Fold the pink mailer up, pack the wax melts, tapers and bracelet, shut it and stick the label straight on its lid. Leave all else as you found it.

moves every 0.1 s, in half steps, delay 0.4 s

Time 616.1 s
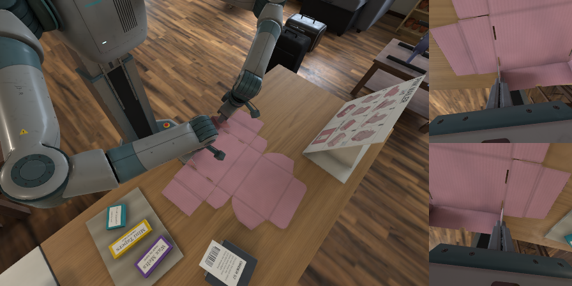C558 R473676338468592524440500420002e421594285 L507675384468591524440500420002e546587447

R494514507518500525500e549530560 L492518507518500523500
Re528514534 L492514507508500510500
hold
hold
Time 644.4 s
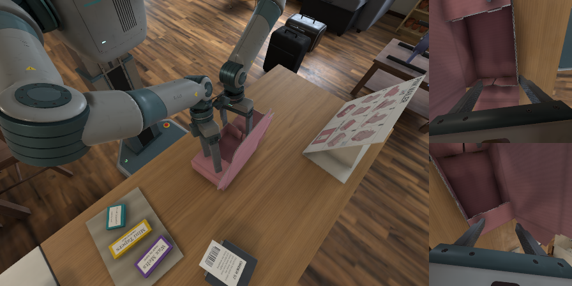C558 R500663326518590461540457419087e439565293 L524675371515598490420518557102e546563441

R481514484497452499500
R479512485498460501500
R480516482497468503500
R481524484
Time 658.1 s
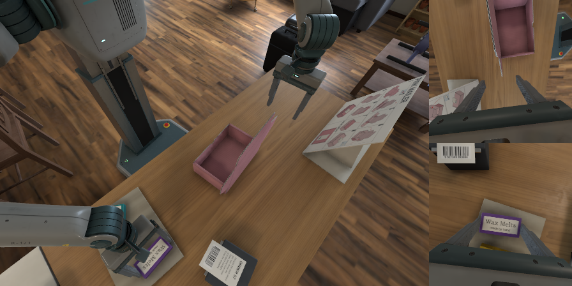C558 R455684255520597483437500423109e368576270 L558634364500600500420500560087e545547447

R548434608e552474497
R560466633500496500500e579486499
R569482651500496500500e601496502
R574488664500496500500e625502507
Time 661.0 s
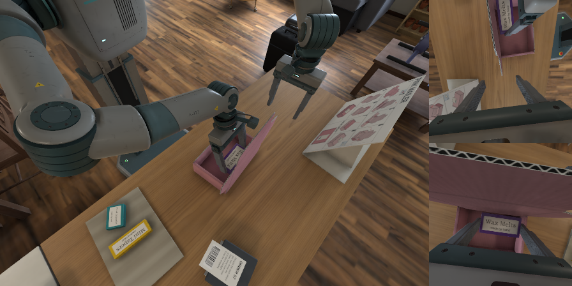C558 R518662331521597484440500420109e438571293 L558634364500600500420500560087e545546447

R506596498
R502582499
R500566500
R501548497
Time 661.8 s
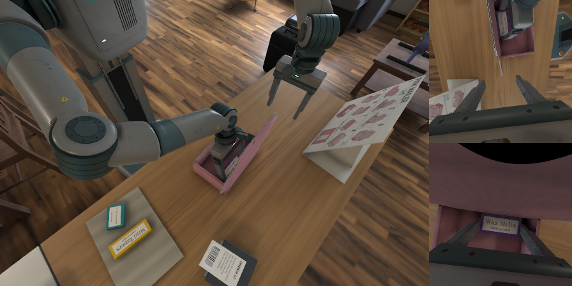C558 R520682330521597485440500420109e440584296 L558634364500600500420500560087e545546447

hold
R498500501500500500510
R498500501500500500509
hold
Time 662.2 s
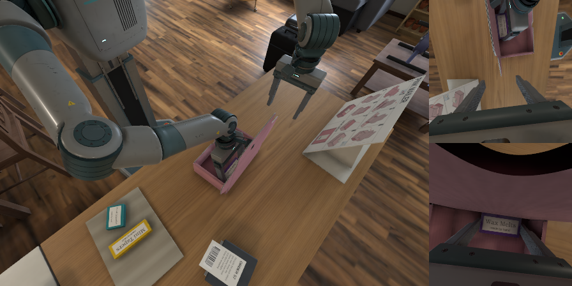C558 R520687329521597485440500420109e440587297 L558634364500600500420500560087e545546447

hold
R498496501 L496498501
R498494501
R498468501
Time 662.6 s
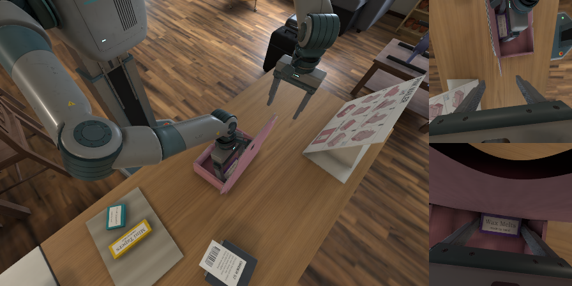C558 R520687329521597485440500420118e440587297 L558634364500600500420500560087e545547447

R498426501e503454492
R498386501e498426484
R498364501500498500500
R484378493499492503500
R464412480500482504500
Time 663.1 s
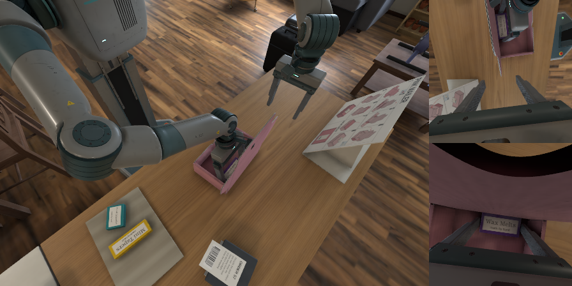C558 R520685329521597485440500420118e440587297 L558634364500600500420500560087e545547447

R431448460500474504500
R397470439500470504500e401470431
R366480419500468504500e368474420
R346484405500466504500e341474416
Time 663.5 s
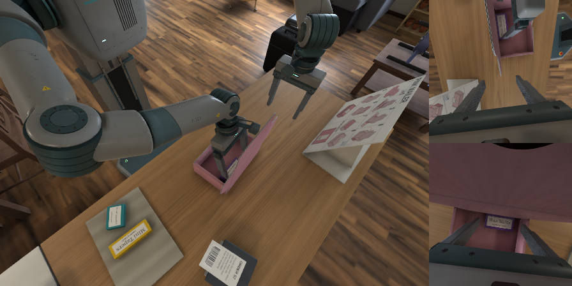C558 R519665329521597485442500418118e439574293 L558634364500600500420500560087e546547447

R337490400502466506500e323480425 Le499506492
R336492398500466506500e319486437
R348494400500462506500e323486453 Le497500493
R360498404499452509500e338488468
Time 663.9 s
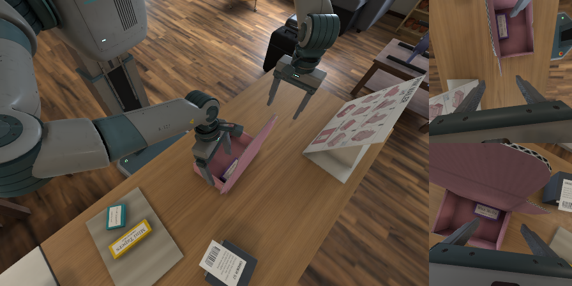C558 R503659318522597488457498410118e424568283 L558634364500600500420500560087e546546447

R372502408499442509500e354490482
R379502408500434511500e363492491 Le500510496
R385502407499430509500e373494498
R387504407499428509500e388500505 Le500510496
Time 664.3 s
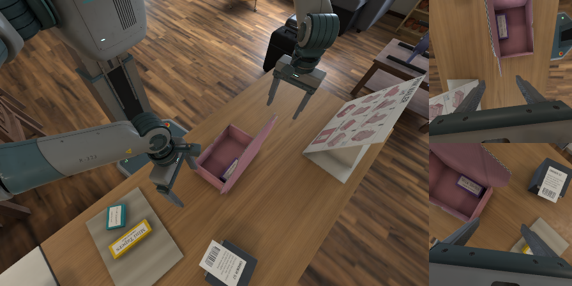C558 R477658301521597493477498403118e394565272 L558634364500600500420500560087e545546447

R391506411499430509500e402504508
R394510414499430509500e420502509
R400516419499434509500e437506509
R407526425499438509500
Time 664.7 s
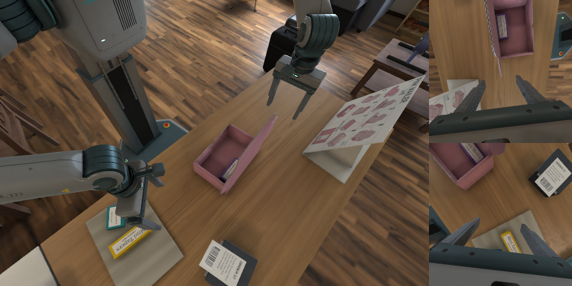C558 R457659286518598500514497401118e369563269 L558634364500600500420500560087e545546447

R424528442498452507500
R453520467498470505500
R480508486
hold
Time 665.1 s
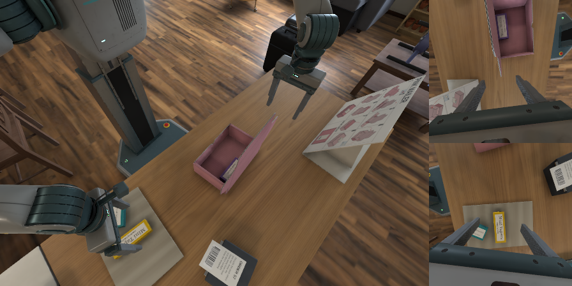C558 R440661271512599506551499414118e353563271 L558634364500600500420500560087e545547447

hold
hold
hold
hold
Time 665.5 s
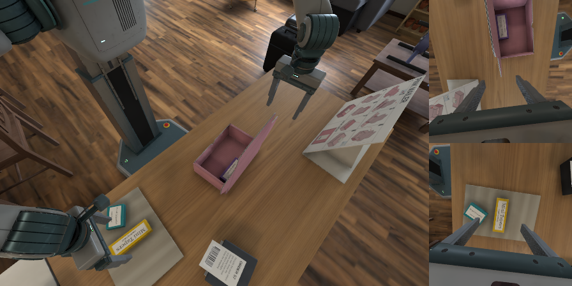C558 R432665265508599507565500424118e348565272 L558634364500600500420500560087e545547447

R500496504
hold
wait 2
R501506504500500500460
R501522502500500500460
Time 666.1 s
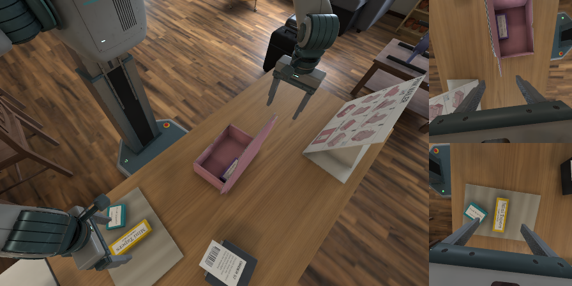C558 R432665265508599507565500424118e348565272 L558634364500600500420500560087e545547447

R499554503500500500460
R499582503500500500483
R497592503
R499582503e536528494
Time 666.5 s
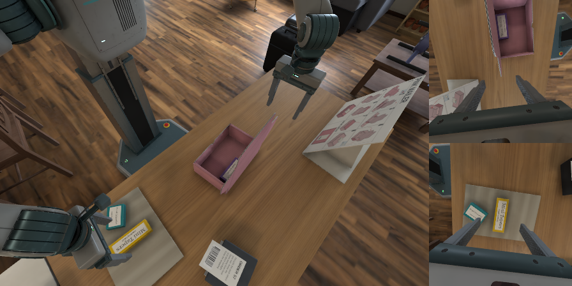C558 R432665265508599507565500424097e348565272 L558634364500600500420500560087e545547447

R499562503
R499544503
R501524502
R499510503
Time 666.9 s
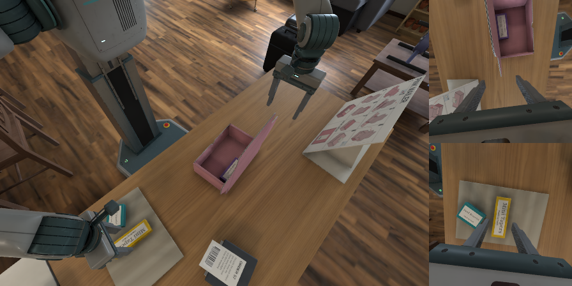C558 R432678265507599507566501424065e352569271 L558634364500600500420500560087e545547447

hold
hold
hold
R499496503500500500460
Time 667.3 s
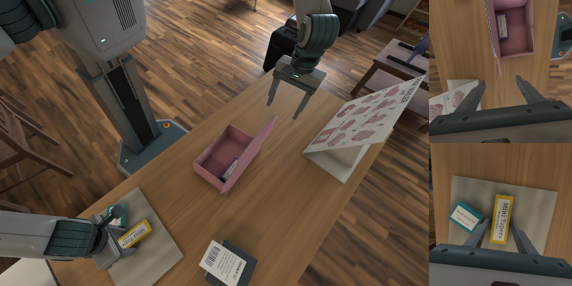C558 R432686265508599507566501424065e355572271 L558634364500600500420500560087e545546447

R501496502500500500460
R501496502500500500460
R501498502500500500490
R499482503500500500490
R499454503500500500490
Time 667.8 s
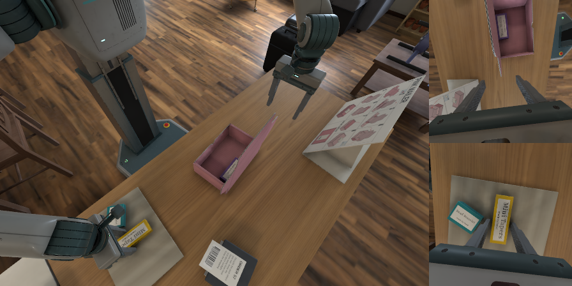C558 R432686265508599507566500424046e355572271 L558634364500600500420500560087e545546447

R511412511499508498500
R526372524500520500500e487454501 Le499504492
R548366541500536500500
R566392554501550502500
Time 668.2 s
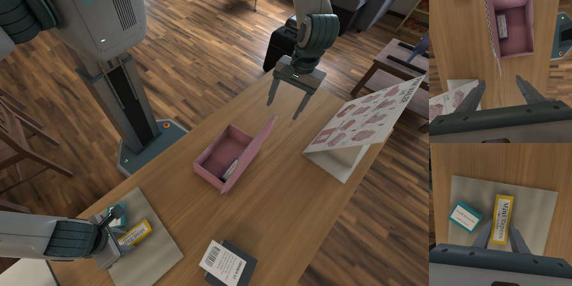C558 R432685265508599507566501424043e355572271 L558634364500600500420500560087e545546447

R582432567501560502500
R595464575501568502500
R608480580500574500500e617486491
R617488588500576500500e633488496
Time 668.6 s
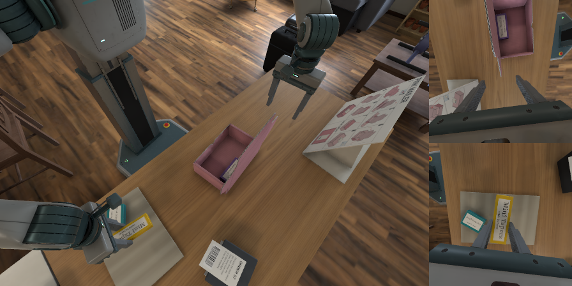C558 R437666269509599506555500417043e352566271 L558634364500600500420500560087e545546447

R620490595499578498500e643490503
R622492599499578498500e653498512
R617494603501576497500e649498520
R611494603501570497500
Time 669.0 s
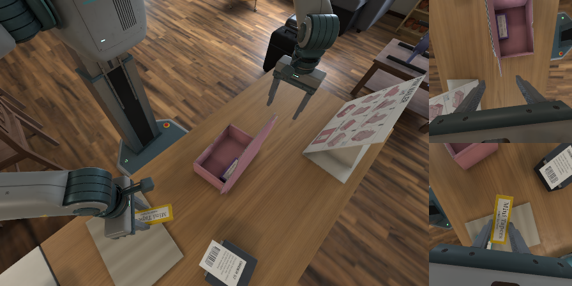C558 R453660280510600502519500402043e364563269 L558634364500600500420500560087e545546446

R601496605501558497500
R592498606500540500500
R588500605500524500500
R585500604500514500500e623510551
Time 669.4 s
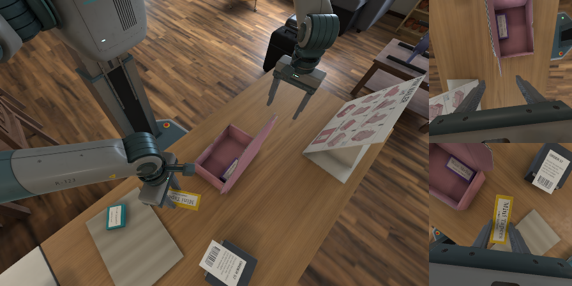C558 R473659296510599497475500403043e388561270 L558634364500600500420500560087e545546447

R583500603501512497500e619508557
R583502603501512497500
R581504604501510497500
R581506604499510498500
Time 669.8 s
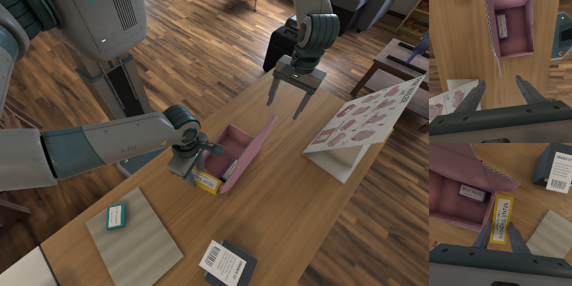C558 R489659313509600495454500411043e410562276 L558634364500600500420500560087e545546447

R580506602499510498500e605520577
R578506603499512498500e601516583
R578508603499512498500e596516587
R576508603501512497500
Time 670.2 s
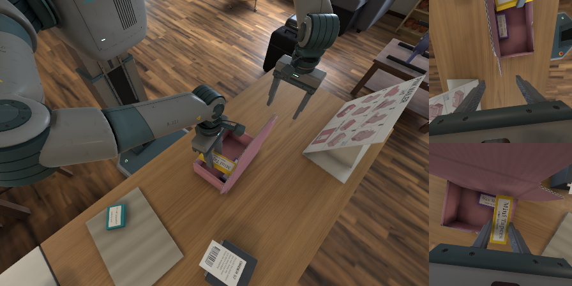C558 R503660330509600495448500414043e429564286 L558634364500600500420500560087e545546447

R561508586
R538504554
R513500523500502500500
hold
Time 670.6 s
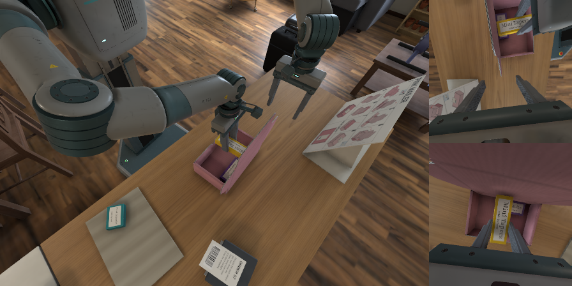C558 R516662347508599494443500418043e446566299 L558634364500600500420500560087e545546447

hold
hold
hold
hold
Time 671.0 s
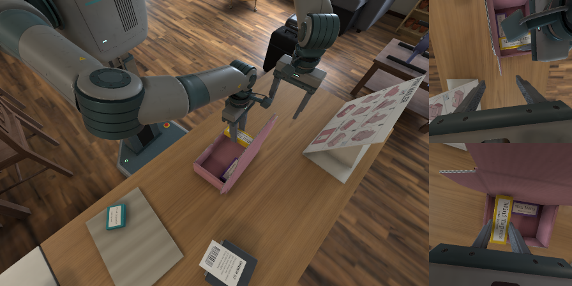C558 R523663356508599494440500420043e454569308 L558634365500600500420500560087e545547447

R497498499
R497498497
hold
hold
R496498500
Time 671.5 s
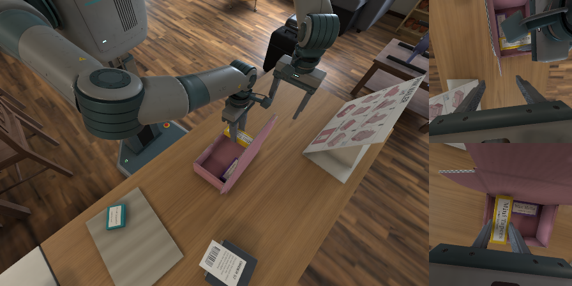C558 R523663356508599494440500420043e455569309 L558634364500600500420500560087e545547447

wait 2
R494538502
R493576503
R491602504e506566515
R494596502499502498500
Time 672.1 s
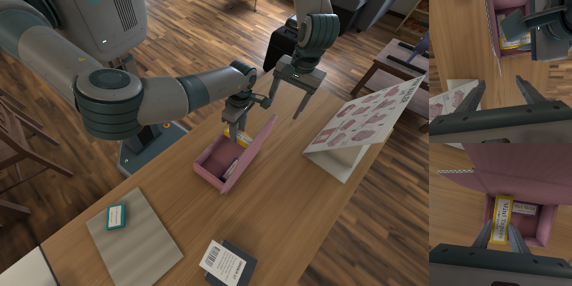C558 R523663355508599494440500420043e454569308 L558634364500600500420500560087e545547447

R496578501
R498564501
R500546500
R503534497
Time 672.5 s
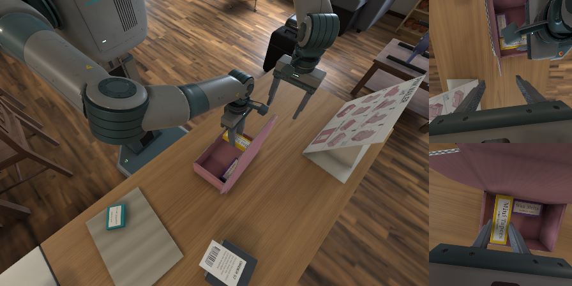C558 R522672356507600494440500420043e455575309 L558634364500600500420500560087e545547447

R501522497
hold
hold
hold
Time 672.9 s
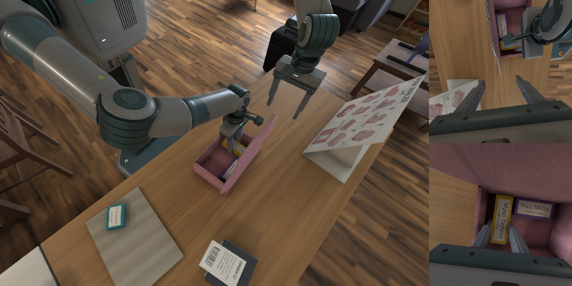C558 R522684356508599494439500420043e455583312 L558634364500600500420500560087e545546447

R497500499500500500510
hold
R497498499
hold
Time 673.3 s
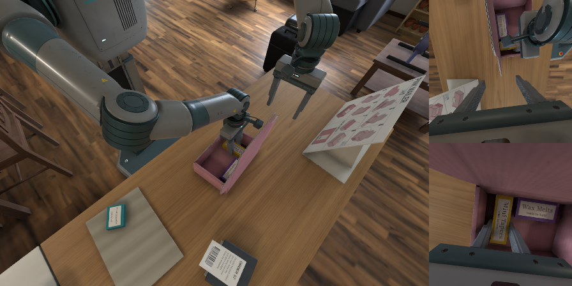C558 R523687355508599494439500420043e455585312 L558634364500600500420500560087e545546447

hold
R496494501
R496470501
R498426501e500454489
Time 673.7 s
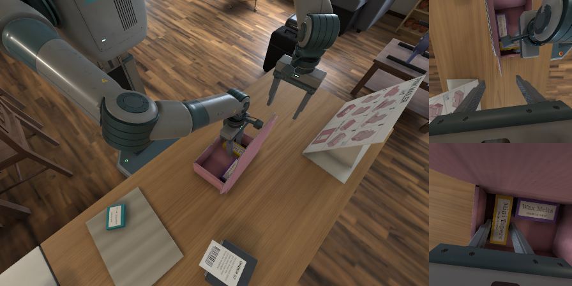C558 R523688355508599494439500420053e455585312 L558634364500600500420500560087e545546447

R497386499e497428482
R497364499500498500500e497410482
R488378492500494500500
R475414475501490502500
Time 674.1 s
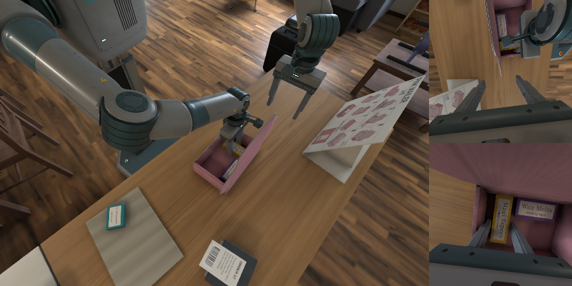C558 R522685356508599494439500420053e455584312 L558634364500600500420500560087e545546447

R451450450501488502500
R428472425501486502500
R401480399501484502500e405478408 Le500508494
R381482381501484502500e379478397
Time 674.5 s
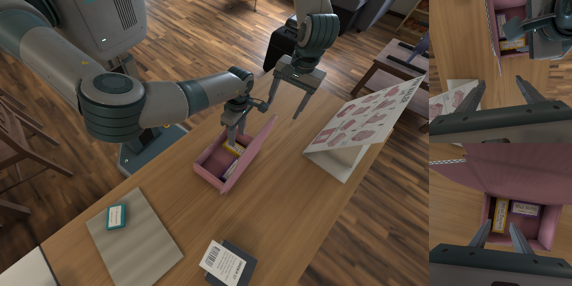C558 R522665355509599493441500419053e454571308 L558634365500600500420500560087e545546447

R365486368501484502500e359478396
R355488359501484502500e336484396
R351492358501484502500e325486407
R352492362501484502500e325490424
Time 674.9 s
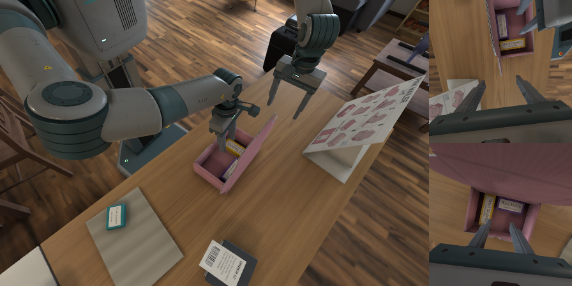C558 R510660342509599494448500415053e444566297 L558634364500600500420500560087e545546447

R356496376500480504500e331492439
R361498391500474504500e339494455
R361500408500466504500
R356504423500460504500
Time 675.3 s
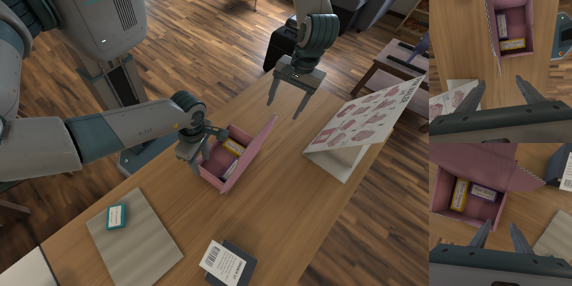C558 R487658319509599496456500410053e418562280 L558634364500600500420500560087e545547447

R351502435500454504500
R344504445500452504500
R345508453500452504500e336510510
R350510457500452504500e346508519
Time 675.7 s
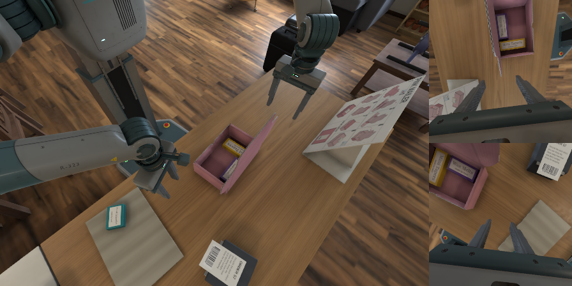C558 R464658301508600497471500404053e389561271 L558634364500600500420500560087e546546447

R365518460500454504500
R375528460500458504500
R404530468501468504500
R442522482501480502500
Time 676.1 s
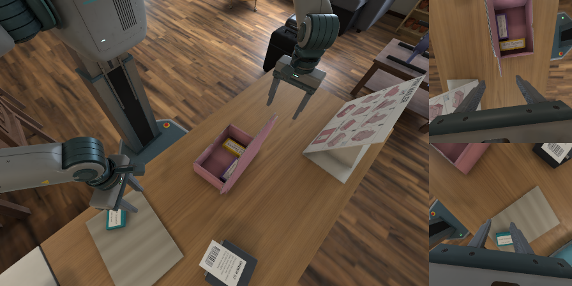C558 R438660291507600499498500400053e360562270 L558634364500600500420500560087e546547447

hold
hold
hold
hold
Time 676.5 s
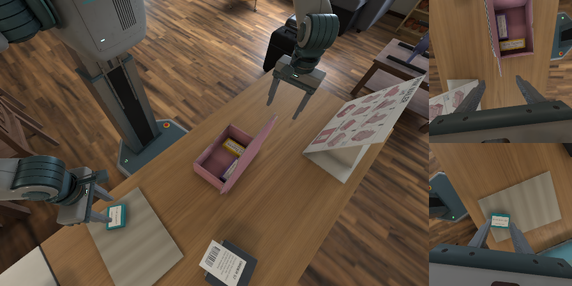C558 R419664284506600502520500402053e338565274 L558634364500600500420500560087e546547447

hold
hold
hold
R501496504
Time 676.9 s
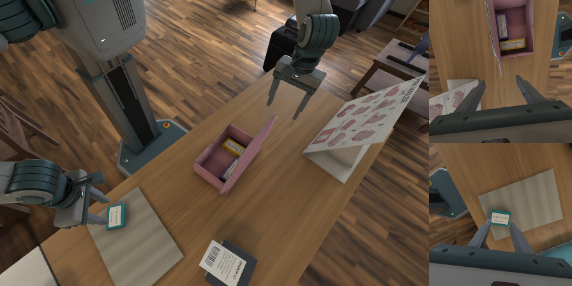C558 R418665284505600502523500403053e335566275 L558634364500600500420500560087e546547447

hold
hold
hold
R499506503498500501540
R499522503498500501540
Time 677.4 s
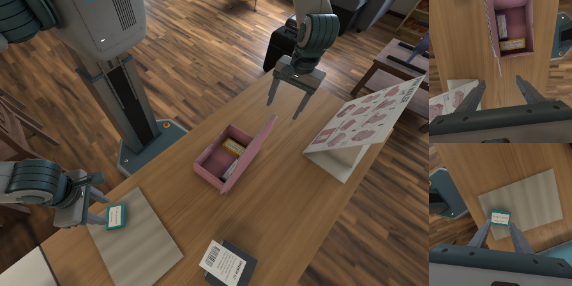C558 R417665284505600502523500403053e335566275 L558634364500600500420500560087e546547446

R500554504500500500540
R501584502500500500518
R501592502
R500582504
R500560504
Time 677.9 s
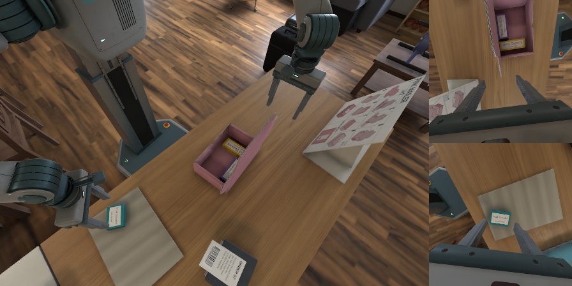C558 R418666284505600501523500403092e336566275 L558634364500600500420500560087e546547447

R499542503
R499524503
hold
hold
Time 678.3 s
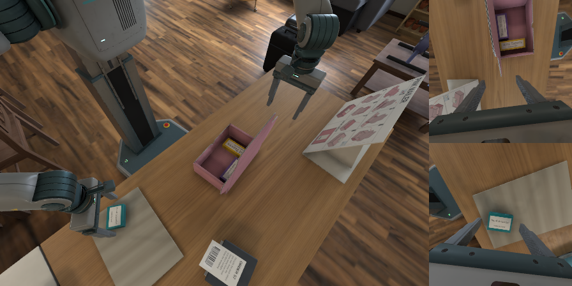C558 R418680284505600501523500403110e341570273 L558634364500600500420500560087e545547446

hold
hold
R499498503500500500460
R499498503500500500460
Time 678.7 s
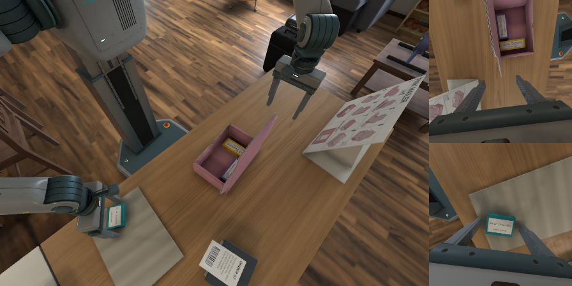C558 R418686284505600501523500403110e343572273 L558634364500600500420500560087e546547447

R499498503500500500460
R501498502500500500460
R501496502500500500490
R501496502500500500490
R501482502500500500490
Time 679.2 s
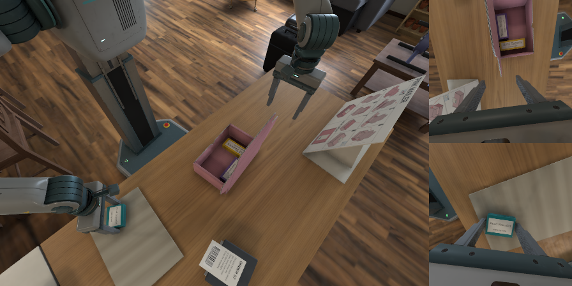C558 R418686284505600501523500403074e343572273 L558634364500600500420500560087e546547447

R499454503
R511416506500504500500
R528378513500512500500
R555372521500522500500
R581394527500530500500
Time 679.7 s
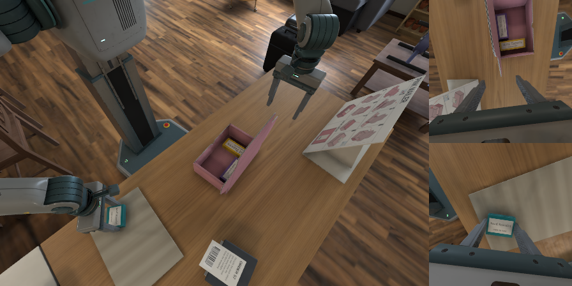C558 R418685284505600502523500403072e343572273 L558634364500600500420500560087e546547447

R607430532501538502500
R632460531501544502500
R654478533500550500500e674484480
R668486536499552498500
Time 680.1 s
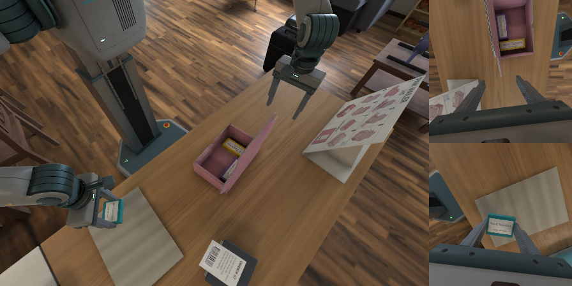C558 R422669285506600501517500401072e340568274 L558634364500600500420500560087e546547447

R674488544499552498500
R668490553499552498500
R652494566499550498500e675502527
R629496579499546498500
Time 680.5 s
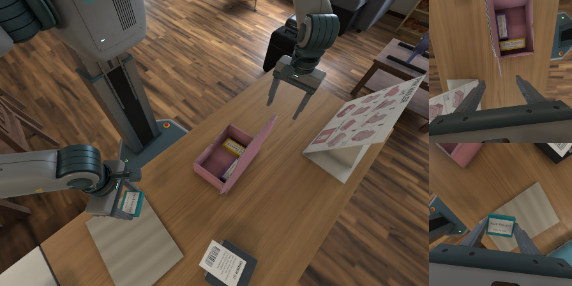C558 R442660290504600500493501400072e361565270 L558634364500600500420500560087e545547446

R606498590499536498500
R589500598499524498500
R579502600499516498500e613510542
R574504602499512498500e609510550
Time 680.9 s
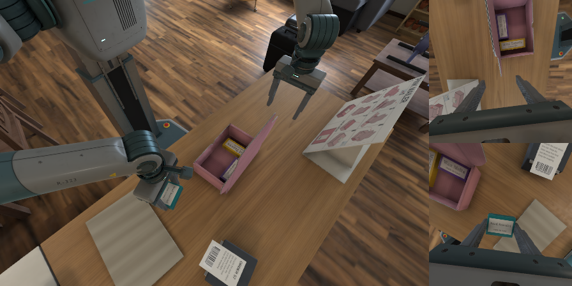C558 R470659297504600499464500407072e391564271 L558634364500600500420500560087e546546447

R574506602499510498500e606512551
R571508601500510500500e605514556
R571510601502510499500
R571514601502510499500
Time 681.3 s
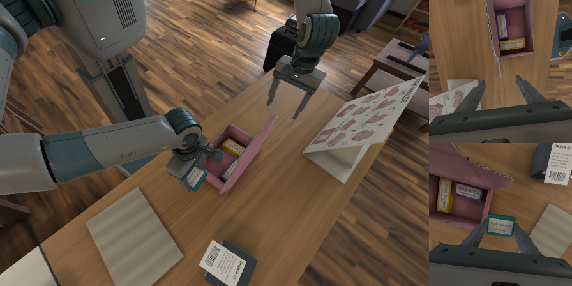C558 R486659312504600497448500414072e412565277 L558634364500600500420500560087e546546447

R558512585499508498500
R535506553499506498500
hold
hold
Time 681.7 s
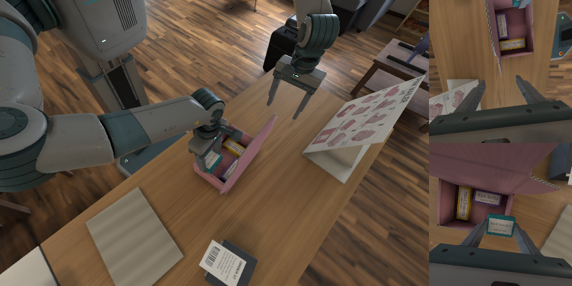C558 R499661329504600497443500418072e429566286 L558634364500600500420500560087e545547447

hold
R498498501
hold
hold
